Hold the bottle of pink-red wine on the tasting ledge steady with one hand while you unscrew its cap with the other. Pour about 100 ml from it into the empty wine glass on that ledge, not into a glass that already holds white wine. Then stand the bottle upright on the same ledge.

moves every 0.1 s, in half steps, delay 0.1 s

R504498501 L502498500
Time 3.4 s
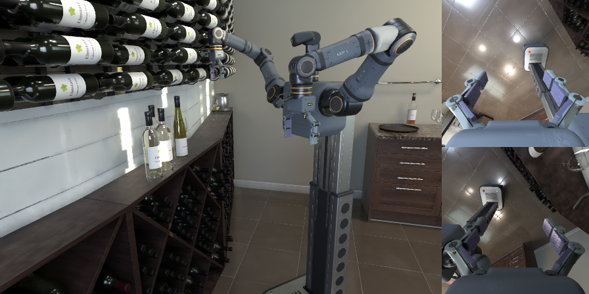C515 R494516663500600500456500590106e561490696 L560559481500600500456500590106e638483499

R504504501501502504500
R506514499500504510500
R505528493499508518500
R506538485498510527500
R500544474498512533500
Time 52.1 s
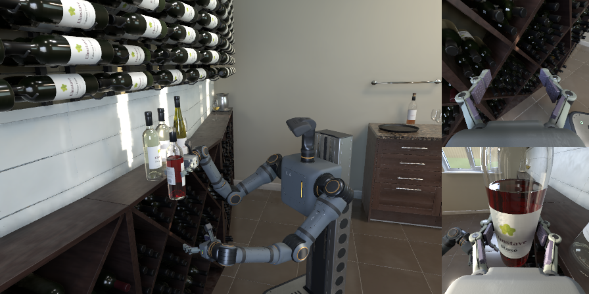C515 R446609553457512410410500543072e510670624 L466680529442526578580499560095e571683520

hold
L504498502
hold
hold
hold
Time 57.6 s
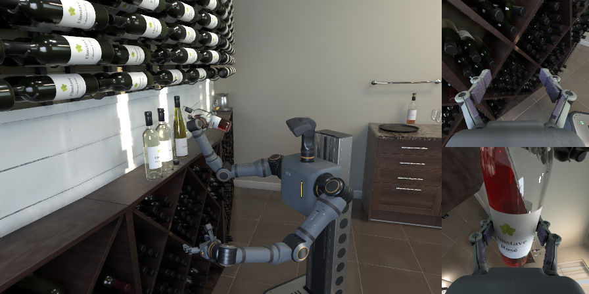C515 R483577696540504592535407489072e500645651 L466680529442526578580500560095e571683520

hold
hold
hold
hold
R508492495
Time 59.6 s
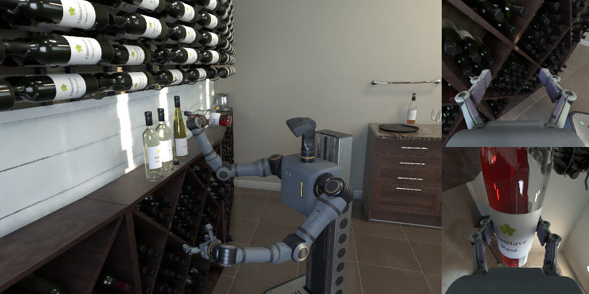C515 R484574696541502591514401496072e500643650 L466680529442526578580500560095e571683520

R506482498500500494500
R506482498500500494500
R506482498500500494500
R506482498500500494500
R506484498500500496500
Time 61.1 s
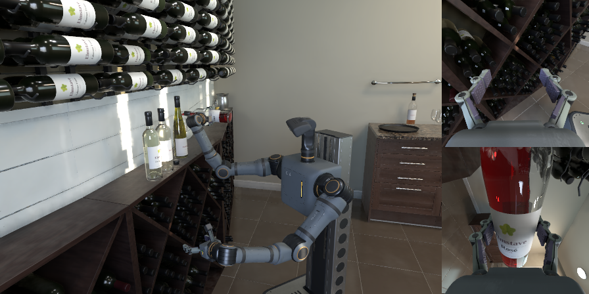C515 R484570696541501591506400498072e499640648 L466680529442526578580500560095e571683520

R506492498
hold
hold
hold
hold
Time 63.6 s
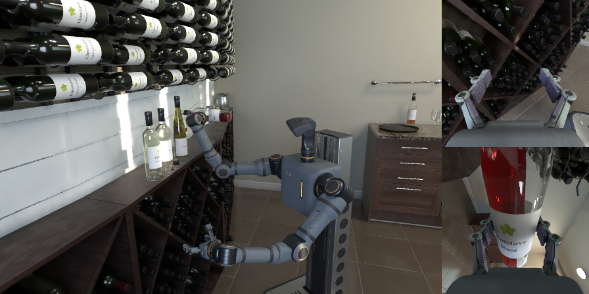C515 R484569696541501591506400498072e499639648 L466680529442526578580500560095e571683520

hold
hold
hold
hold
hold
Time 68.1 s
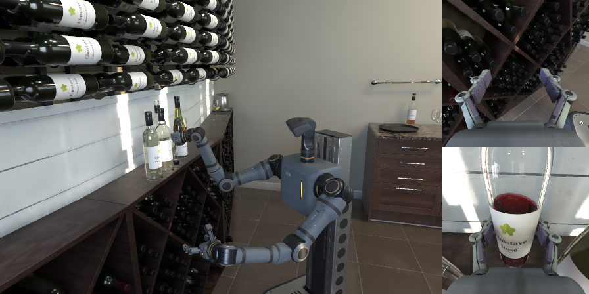C515 R413591640406512531531500595072e502655637 L466680529442526578580499560095e571683520

hold
hold
R506492500500500502500
hold
hold
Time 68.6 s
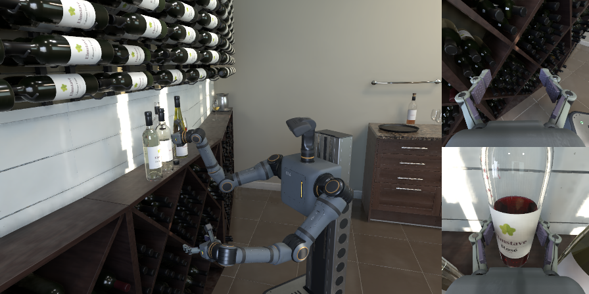C515 R413592640406512531531500595072e502656638 L466680529442526578580500560095e571683520

R506496500500500504500
R506500500
R506504500500500504500
R506506500
R506506500
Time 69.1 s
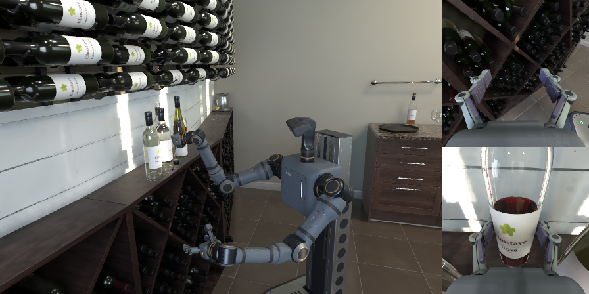C515 R413593640405510531531500595072e503658639 L466680529442526578580499560095e571683520

R506506498
R506506498
R506506498
R506510500500500500528
R504496500500500500500
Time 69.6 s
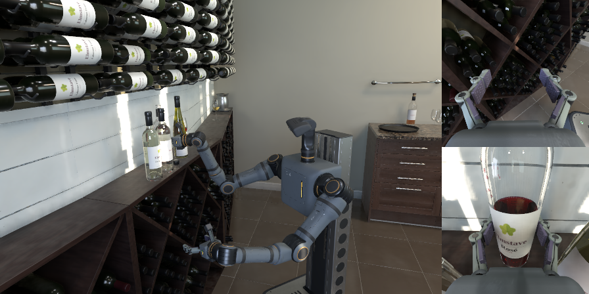C515 R413595640405509531531501595072e503660640 L466680529442526578580500560095e571683520

hold
hold
hold
hold
hold
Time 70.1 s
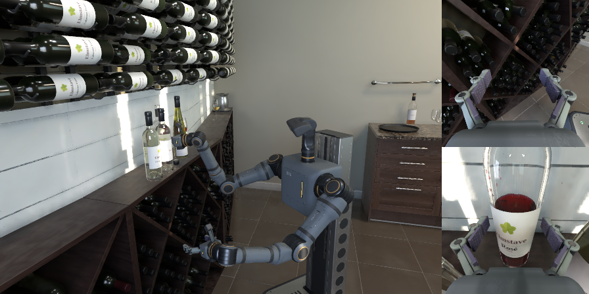C515 R413595640405509531531501595100e503660640 L466680529442526578580500560095e571683520

R524494492
R547492485
R577486475
R594482470
R602478467
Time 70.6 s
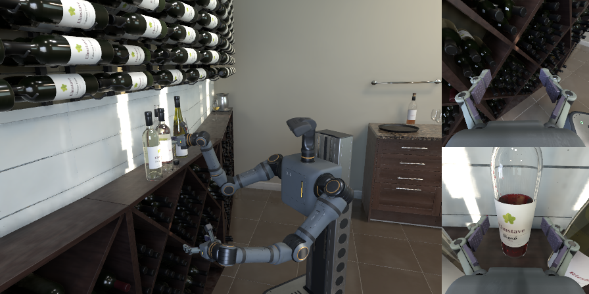C515 R421594638405509530531500595100e504661639 L466680529442526578580500560095e571683520

R600478467
R590478472
R579480475
R565482482
R549486485
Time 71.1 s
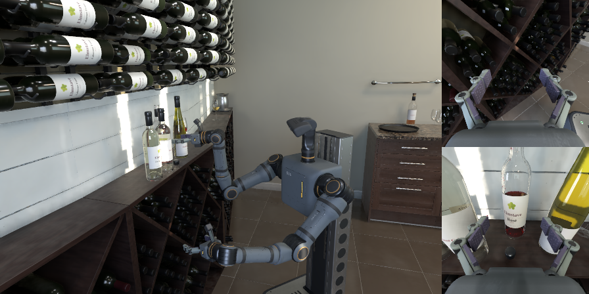C515 R439590632405509530530500595100e506663628 L466680529442526578580500560095e571683520

R532490492
hold
R508496499
hold
hold
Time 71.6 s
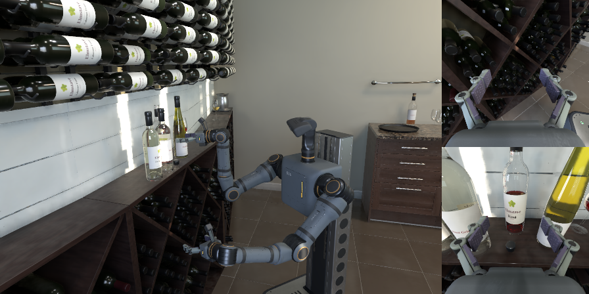C515 R444589630405509531531501595100e507663623 L466680529442526578580500560095e571683520

hold
hold
R500500500
R500500502
hold
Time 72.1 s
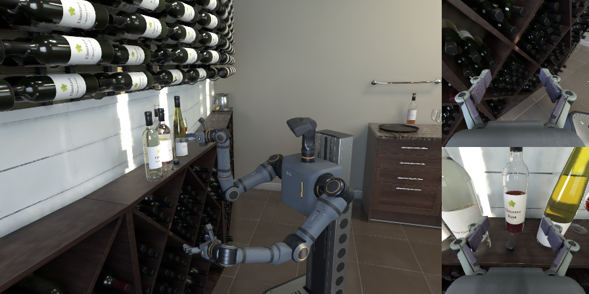C515 R444589630405510531531501595100e507663622 L466680529442526578580500560095e571683520

hold
hold
hold
hold
hold
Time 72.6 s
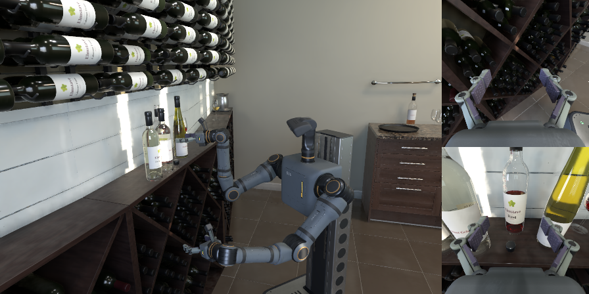C515 R444589631405510531531501595100e507663623 L466680529442526578580500560095e571683520

hold
hold
hold
hold
hold
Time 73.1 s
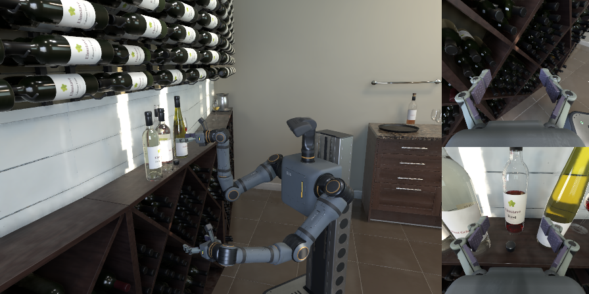C515 R444589631405510531531501595100e507663623 L466680529442526578580500560095e571683520

hold
hold
hold
hold
hold
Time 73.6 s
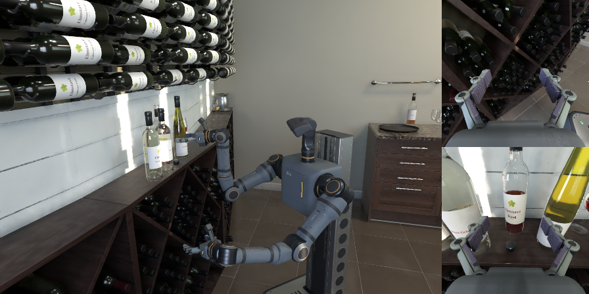C515 R444589631405510531531501595100e507663623 L466680529442526578580500560095e571683520

hold
R502498500
done
